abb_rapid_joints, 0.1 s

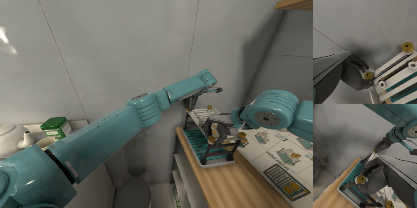R joints 112 19 -92 93 79 -60 35, 558 28 188, 0 -1 -100, 72 70 0, 32, tips 15 23 124, 24 70 126, 7 70 125. L joints 101 5 -68 39 35 -94 74, 730 184 188, 0 0 -100, -68 -73 0, 32, tips 15 -24 124, 24 -71 126, 6 -70 125. Torso joints 208. Base. Head 34 29. Camera 187 50 507, 73 48 -49, 55 -83 0
T_ROB_R: MoveAbsJ [112.2,19.3,-91.5,93.1,78.8,-60.0,34.7], vmax, fine, tool0;
T_ROB_R: g_MoveTo 32.1;
T_ROB_R: Set_thumb [14.8,23.0,124.2];
T_ROB_R: Set_index [24.0,70.2,125.7];
T_ROB_R: Set_middle [6.7,70.2,125.0];
T_ROB_L: MoveAbsJ [101.4,4.9,-67.7,39.3,35.1,-93.9,73.9], vmax, fine, tool0;
T_ROB_L: g_MoveTo 32.0;
T_ROB_L: Set_thumb [15.2,-23.5,124.2];
T_ROB_L: Set_index [23.9,-70.8,125.7];
T_ROB_L: Set_middle [6.3,-70.1,125.1];
Set_torso [208.0];
Set_base [0.0,0.0,0.0];
Set_head [33.7,29.3];

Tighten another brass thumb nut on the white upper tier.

T_ROB_R: MoveAbsJ [111.6,19.6,-91.0,92.6,79.8,-59.0,30.8], vmax, fine, tool0;
T_ROB_R: Set_thumb [14.9,23.2,124.3];
T_ROB_R: Set_index [23.9,70.3,125.7];
T_ROB_R: Set_middle [6.8,70.1,125.0];
T_ROB_L: MoveAbsJ [101.9,3.0,-67.7,35.8,34.7,-94.1,75.0], vmax, fine, tool0;
T_ROB_L: Set_thumb [15.4,-23.1,124.2];
T_ROB_L: Set_index [24.1,-71.7,125.7];
T_ROB_L: Set_middle [6.3,-69.5,125.2];
Set_base [-0.1,-0.1,0.0];
